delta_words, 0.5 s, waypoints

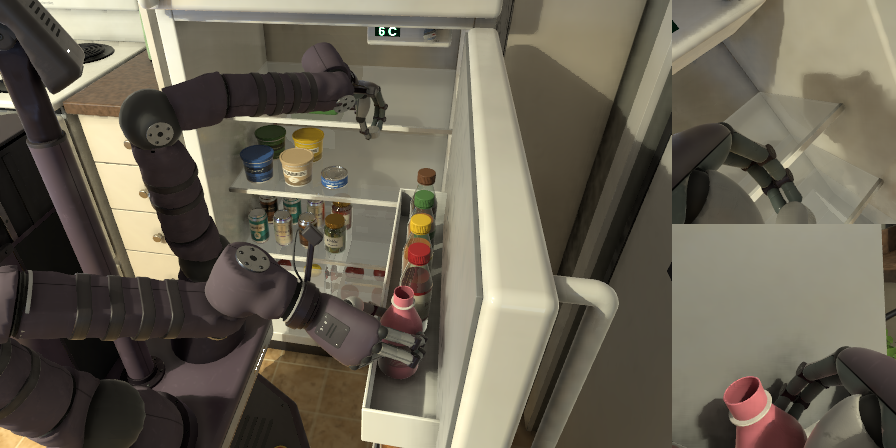R 81 559 497, 63 62 47, 60 -1 -80, 55, tips 15 6 140, 24 76 141, 6 76 141, -9 37 57, -23 35 52. L 76 528 1097, 18 97 13, -51 21 -83, 26, tips 15 -21 139, 24 -62 140, 7 -63 140, -9 -36 58, -23 -35 52. Camera 585, -1 59 80, 100 2 0

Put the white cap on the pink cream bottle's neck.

R down 1 tipaway 0 close 15t501529496i498484497m500484495r500500500l500499501 L right 15 up 72 near 195 tipnear 2 cw 14 tipleft 4 close 16t501485497i499507498m500507498r500500500l500500500
